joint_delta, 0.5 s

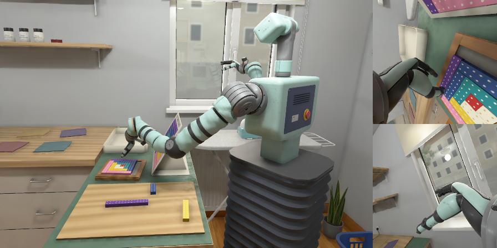R joints 39 28 9 130 44 -86 107, 515 -227 499, 74 64 -19, 66 -65 38, 81, tips 13 -10 103, 18 89 104, 3 90 105. L joints 33 30 0 68 49 -78 -34, 589 414 58, 18 52 -83, -73 64 25, 18, tips 13 -19 104, 14 -62 106, 6 -37 55. Torso joints 366. Base. Camera -496 944 551, 72 -64 -27, -66 -75 2

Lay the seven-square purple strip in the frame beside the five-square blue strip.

L501502502508505487506501t500503500i499500499m500501508 B500500500
